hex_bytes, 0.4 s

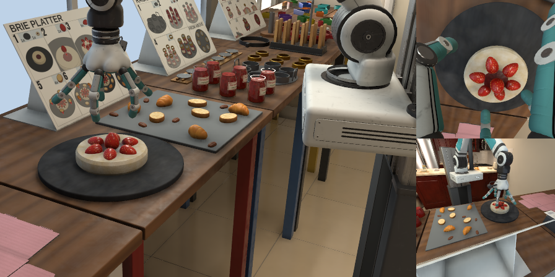R -212 422 1132, 0 100 0, 41 0 -91, 123, tips 0 -72 147, 109 -36 133, 40 55 147, -40 55 147, -111 -36 131. Camera 1413, 2 40 92, 100 -4 0

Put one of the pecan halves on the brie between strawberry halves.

A1F5A18A880E7F671768980087E801800800800791776800870777800800800800
